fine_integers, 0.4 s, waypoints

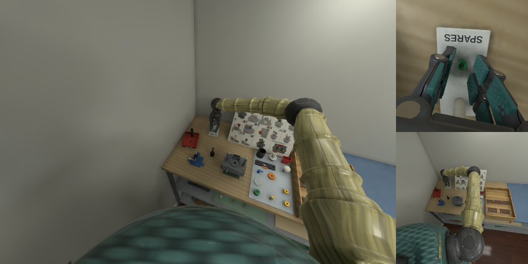R 892 -88 916, 0 0 -100, 36 93 0, 30. Base. Head 3 46. Camera 131 4 1660, 69 3 -72, 5 -100 0
89212,-8836,91647,-5688,-30880,-15,2988,0,0,0,494,8020

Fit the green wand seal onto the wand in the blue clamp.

89181,-8816,90999,-5685,-30893,-21,2988,7,0,0,493,8013
